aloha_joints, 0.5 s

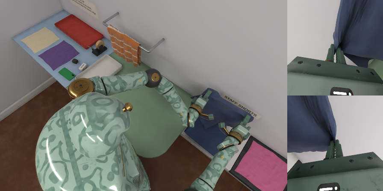R joints 47 13 -37 60 -158 3 -80, 734 -117 308, 92 39 0, 0 -1 100, 4. L joints 87 0 -125 70 46 -113 73, 649 92 305, 92 40 -1, -1 -1 -100, 8. Torso joints 443. Base. Camera 107 -200 1129, 22 46 -86, 90 -44 -1
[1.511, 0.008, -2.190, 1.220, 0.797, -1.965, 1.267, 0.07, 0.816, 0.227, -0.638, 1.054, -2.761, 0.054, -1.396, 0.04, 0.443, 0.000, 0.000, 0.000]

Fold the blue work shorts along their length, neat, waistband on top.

[1.511, 0.010, -2.189, 1.224, 0.795, -1.975, 1.273, 0.04, 0.811, 0.226, -0.631, 1.061, -2.765, 0.057, -1.399, 0.04, 0.443, -0.035, 0.081, -0.002]
